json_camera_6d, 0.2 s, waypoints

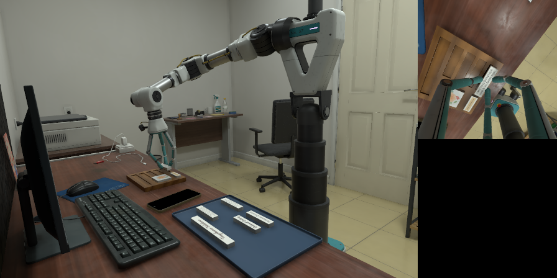R -186 111 1145, 17 96 22, 80 -26 54, 25, tips 0 -19 199, 16 10 199, -16 10 199. Base. Camera 355, -5 -98 -18
{"arm": {"position": [-0.186, 0.111, 1.145], "rotation": [-0.577, -0.087, 0.812, 0.800, -0.262, 0.540], "gripper": 0.025, "thumb": [0.000, -0.019, 0.199], "index": [0.016, 0.010, 0.199], "middle": [-0.016, 0.010, 0.199]}, "base": [0.000, 0.000, 0.000]}

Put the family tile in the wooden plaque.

{"arm": {"position": [-0.185, 0.117, 1.146], "rotation": [-0.584, -0.099, 0.805, 0.792, -0.283, 0.540], "gripper": 0.010, "thumb": [0.000, -0.014, 0.198], "index": [0.014, 0.007, 0.198], "middle": [-0.013, 0.007, 0.198]}, "base": [0.000, 0.000, 0.000]}
